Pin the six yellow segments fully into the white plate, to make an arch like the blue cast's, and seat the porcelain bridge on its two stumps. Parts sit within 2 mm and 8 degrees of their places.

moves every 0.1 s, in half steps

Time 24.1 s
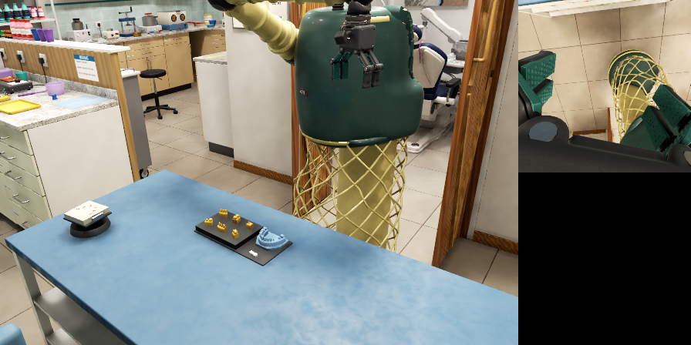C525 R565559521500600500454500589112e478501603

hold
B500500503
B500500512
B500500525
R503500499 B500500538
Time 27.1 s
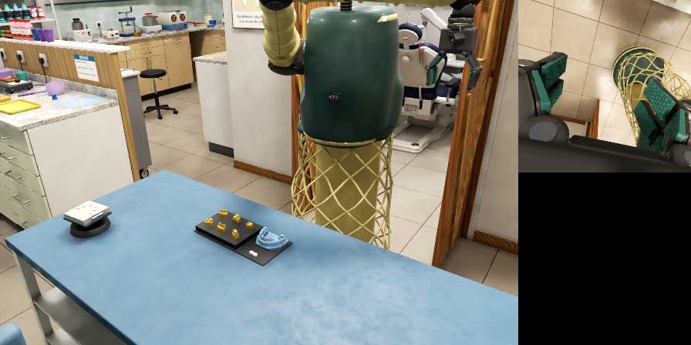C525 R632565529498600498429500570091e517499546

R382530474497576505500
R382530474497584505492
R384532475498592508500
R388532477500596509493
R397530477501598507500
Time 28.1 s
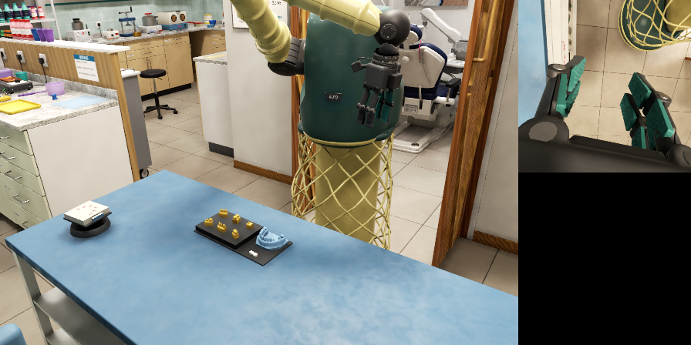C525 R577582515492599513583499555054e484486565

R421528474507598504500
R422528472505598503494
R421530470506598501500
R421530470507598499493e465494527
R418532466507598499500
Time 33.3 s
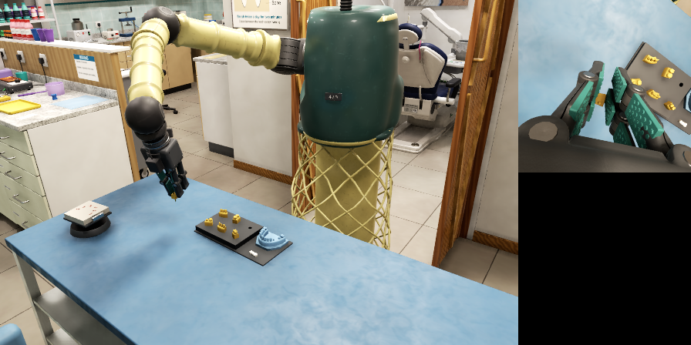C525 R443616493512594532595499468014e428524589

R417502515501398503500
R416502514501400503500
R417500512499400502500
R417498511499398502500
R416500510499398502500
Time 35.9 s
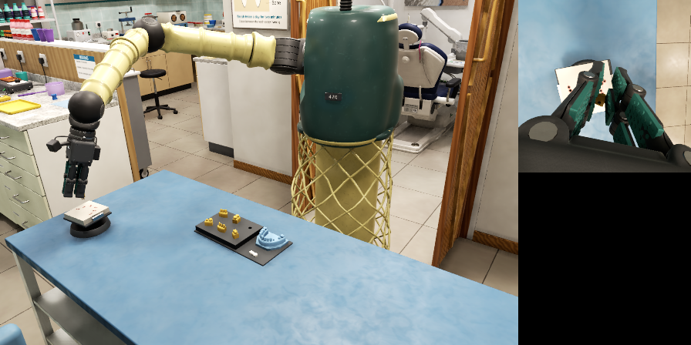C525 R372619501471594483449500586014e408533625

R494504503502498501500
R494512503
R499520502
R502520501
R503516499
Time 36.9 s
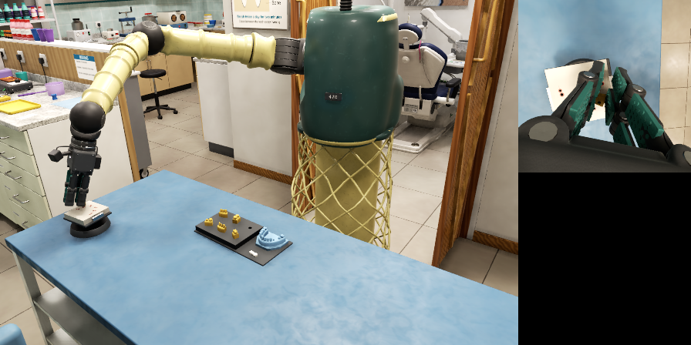C525 R371627501470594483448499585014e408536624

R503516499
hold
hold
R502504501502500501514
R502504501502500501506
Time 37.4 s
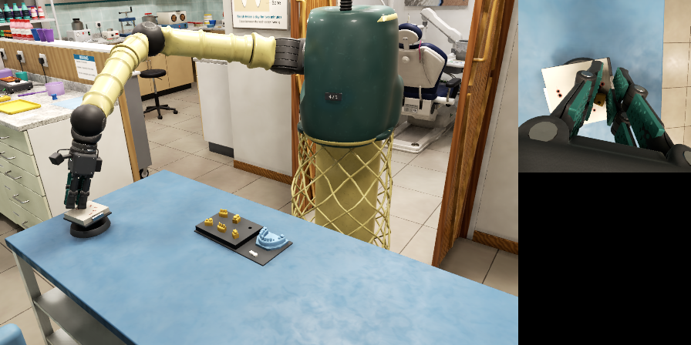C525 R371628502470594484448498585024e408537624

R501500498500500500500
R501500498
R501496498
R503480499
R508460497500502500505
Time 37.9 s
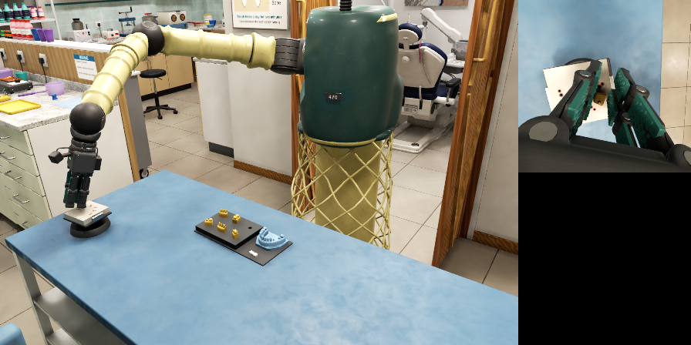C525 R371626501470594484448498585020e408536624

R533444493499506502500
R567444485499512502500
R597462479499522502500
R617484476499532502500
R625498473501542503500
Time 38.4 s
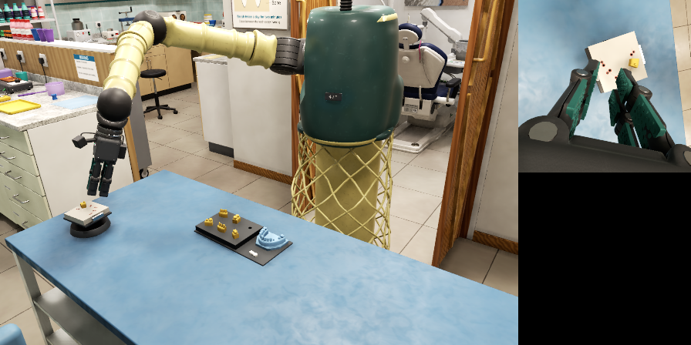C525 R394616497466593488466499594025e411527620

R627498474501548503500e533474429
R628500472501550503500
R628500475501554503500
R628500472501556503500
R630500472500556504500
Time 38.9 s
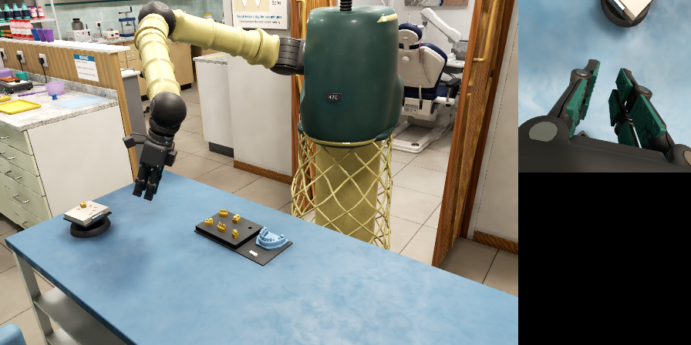C525 R428616491461592506515500599025e423520599

R630500472503554504500
R630500472503552504500
R630506472503548504500
R626516471501544503500
R608536476502534501500e552526428
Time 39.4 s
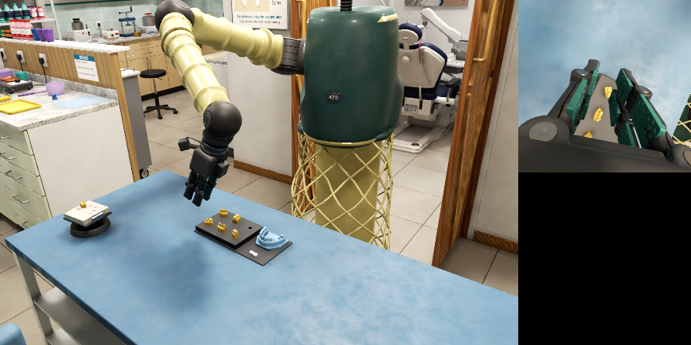C525 R462619484464590524556501583025e441518575

R585554480502526501500e539540439
R551560489500516500500e524538458
R521550495
R506528501500502500500
hold
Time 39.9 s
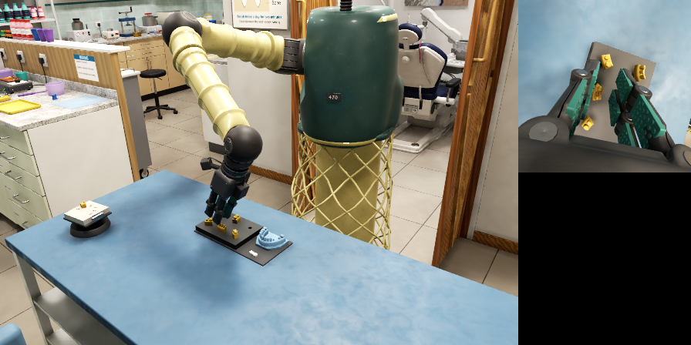C525 R472630482466590528564500577025e448527565

R500500500
hold
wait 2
R497498501
R496498503
hold
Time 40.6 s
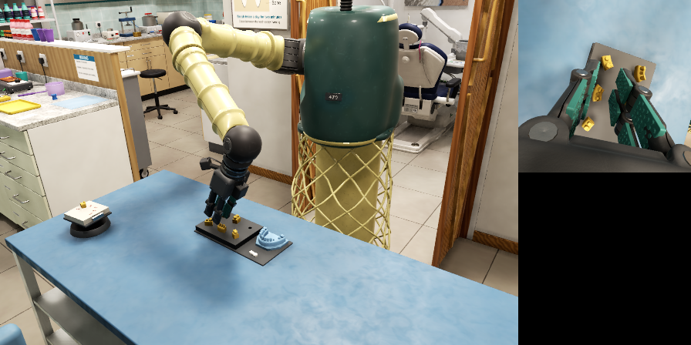C525 R471630482466590528564500577025e447526566

hold
hold
R500516500
R498530499500502500500
R499532497
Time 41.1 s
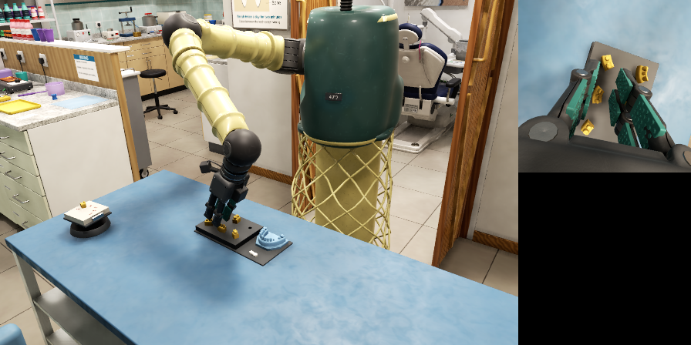C525 R471634483466590528564500577025e447528565

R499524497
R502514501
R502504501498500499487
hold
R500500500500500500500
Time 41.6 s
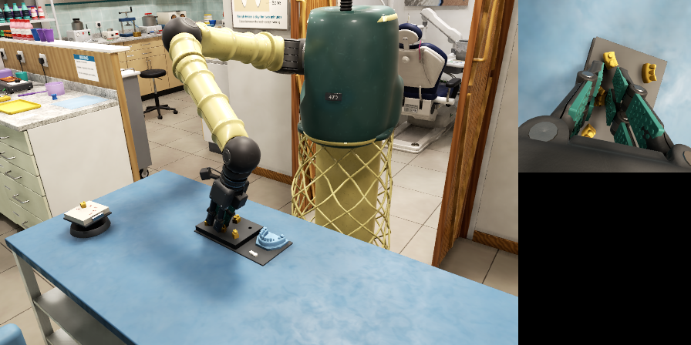C525 R471637482467590528565500576015e447530564

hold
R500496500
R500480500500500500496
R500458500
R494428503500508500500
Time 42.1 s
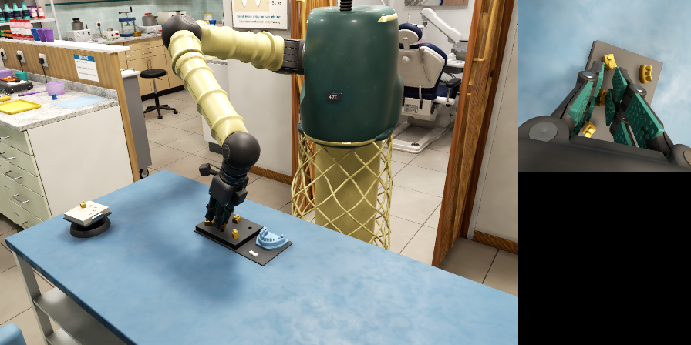C525 R471633482466590528565500576014e447528565

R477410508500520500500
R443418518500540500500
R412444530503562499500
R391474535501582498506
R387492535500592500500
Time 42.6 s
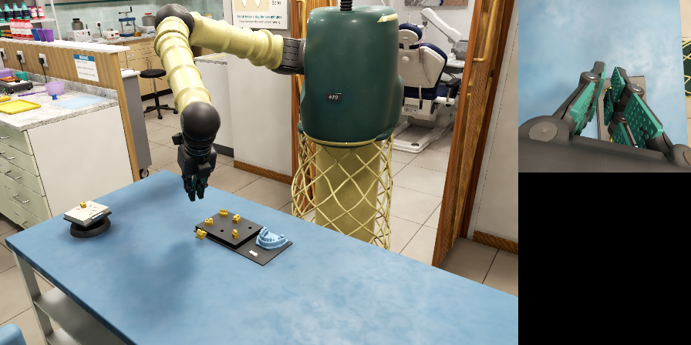C525 R453616488483590539592500540011e439522575

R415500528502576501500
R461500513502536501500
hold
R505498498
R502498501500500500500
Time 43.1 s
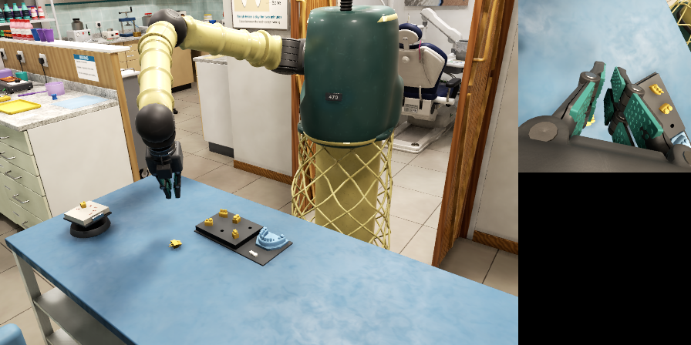C525 R442616491497590544600500507011e435525579

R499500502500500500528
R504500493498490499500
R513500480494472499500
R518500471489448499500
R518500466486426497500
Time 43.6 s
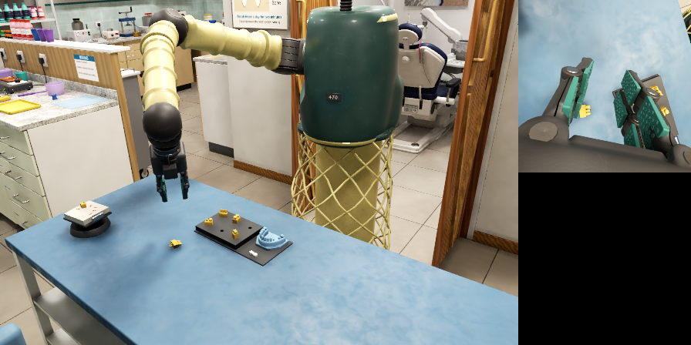C525 R444616487489592538596500528039e436524579

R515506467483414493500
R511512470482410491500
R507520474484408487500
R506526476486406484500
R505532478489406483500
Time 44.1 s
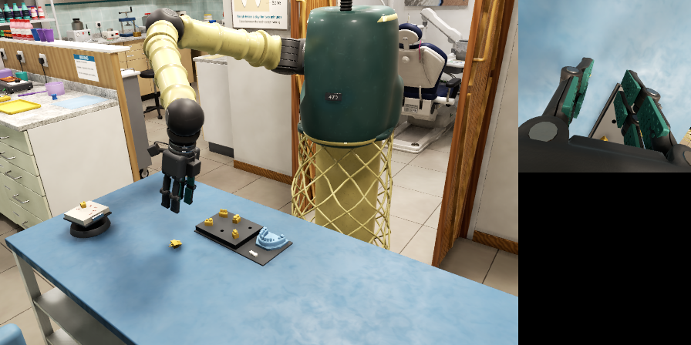C525 R447620479479597510543500590039e431526584

R504534480491406482500
R503536481496408482500
R501540485499410481500
R502542488500424482500
R500540491502442488500
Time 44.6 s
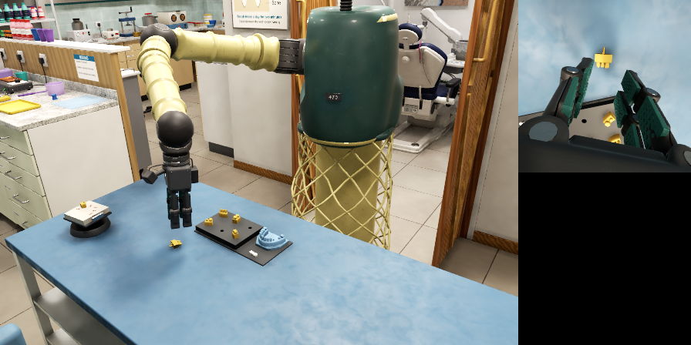C525 R447630475494600496464502593039e424537589

R501528494501464494500
hold
R503500499501496498500
hold
R502500501500500500500
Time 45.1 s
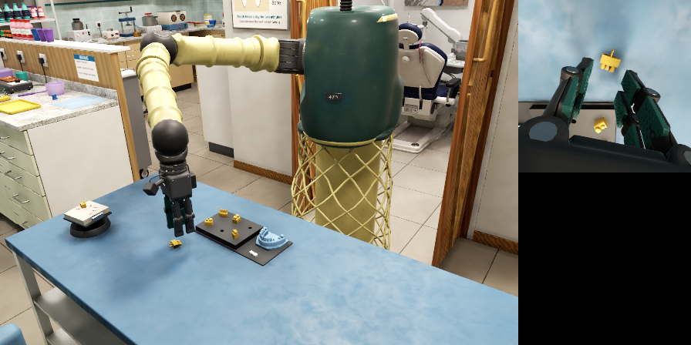C525 R447634474499600497448502586039e424541588

hold
hold
hold
hold
R504500497
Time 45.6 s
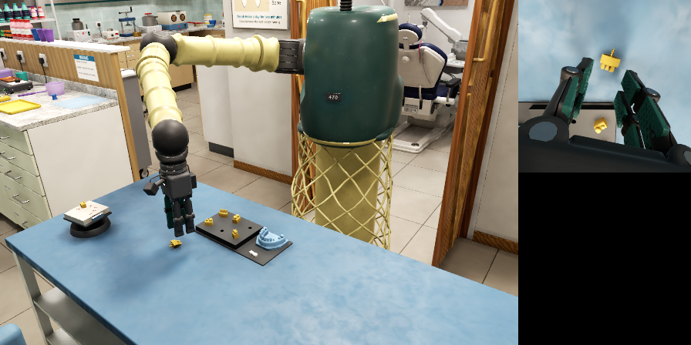C525 R447634474498600497449502586039e424541588

hold
hold
R502498501
hold
R500502500
R497516501502500501500
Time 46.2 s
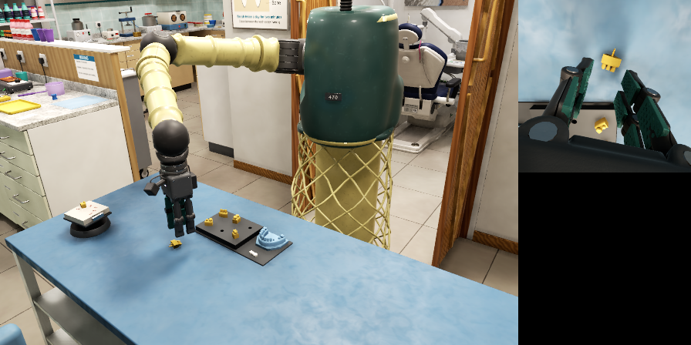C525 R448634474498600497449502586039e424541588

R496530503504502502500
R496536503
R499534502502500501500
R500526500
R500518500
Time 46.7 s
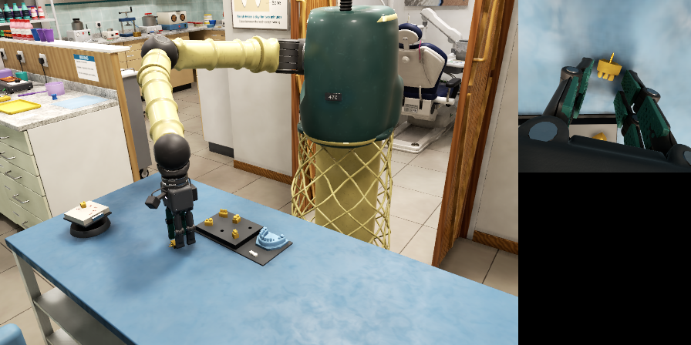C525 R447643474497600499449500586039e425545586

R500510500
R502504501500500500484
hold
hold
hold
R500496500
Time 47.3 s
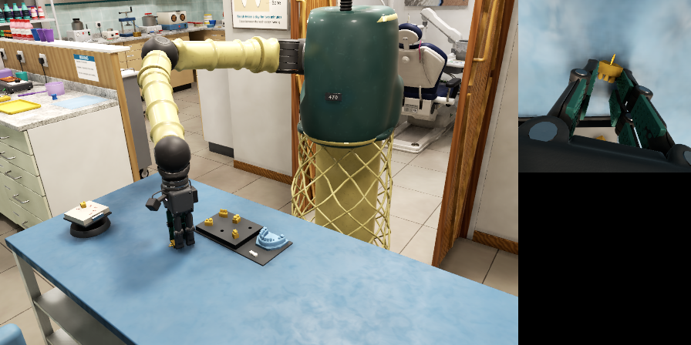C525 R447644474498600499449500586026e425545585

R500478500500500500497
R501456498500502500497
R504436497503512495497
R508426497505526487497
R515424497508546477497
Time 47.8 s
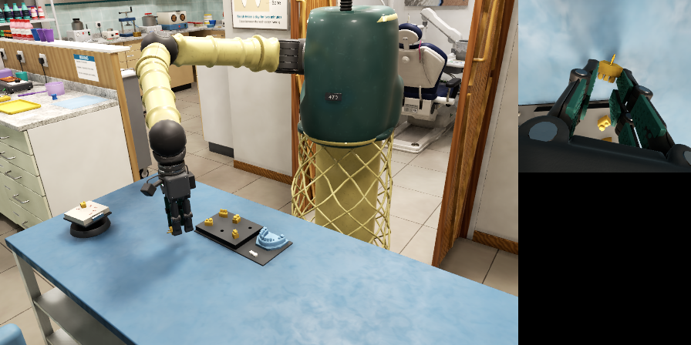C525 R448631474502600500458500591026e424540587

R524428497509564466497
R535440498506574458500
R543454500502578454500
R546470504493578453500
R547482505488578455500
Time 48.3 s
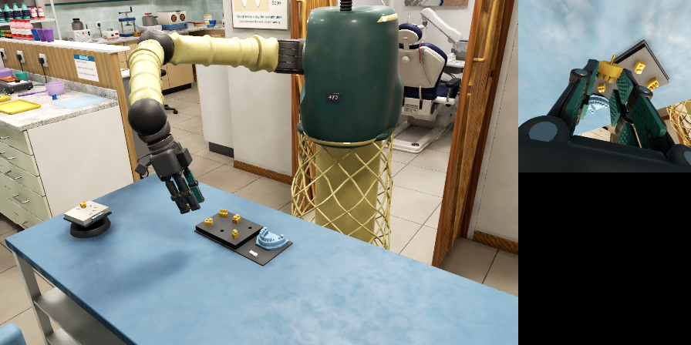C525 R457617474536593491523501597026e419541596

R545490508479580458500
R543496509475578462500
R536498512475566471500
R531496510477554479500
R528498508478548482500
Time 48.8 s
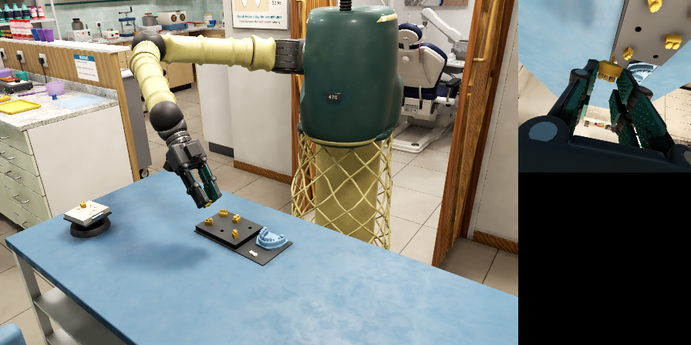C525 R467616476542574448577501563026e409542617

R523500508482536486500
R519500508488522493500
R512500504491516495500
R510500503493514496500e511460497
R511500506495512497500e509472496
